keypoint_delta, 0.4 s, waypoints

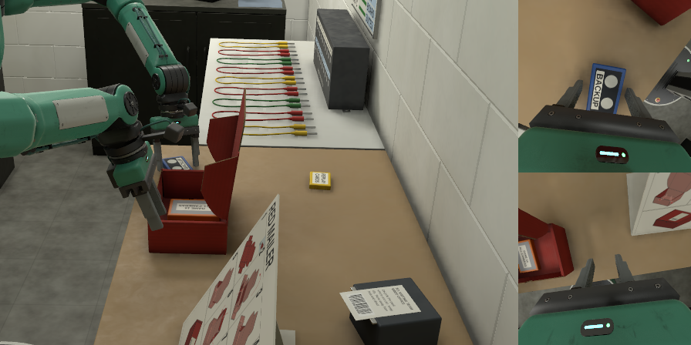R -155 610 1068, 34 94 0, 1 -1 -100, 40. L -174 755 1586, 10 97 -24, -92 -1 -39, 81. Base. Camera 773, 2 44 90, 100 -4 0

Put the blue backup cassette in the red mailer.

R500500500 L500501500505499502494500497 B500500500
